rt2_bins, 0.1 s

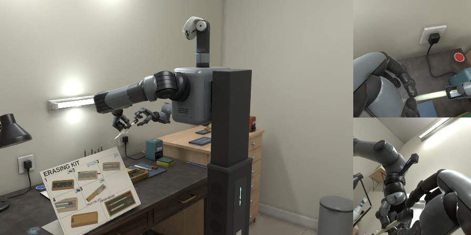R 612 -113 287, 12 90 -43, 12 42 90, 21, tips 17 20 124, 26 72 125, 6 44 75, -13 40 67. L 616 -42 246, -34 -58 -74, -90 -3 43, 0, tips 17 -37 108, 24 -51 110, 6 -45 63, -14 -43 56. Base. Camera -901 1301 696, 64 -75 -19, -76 -65 0

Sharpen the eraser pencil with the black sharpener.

0 127 130 129 124 123 130 219 128 134 128 127 123 128 128 128 128 128 128 128 128 128 128 128 128 128 255 128 128 128 128 128 128 128 128 128 128 128 128 128 128 128
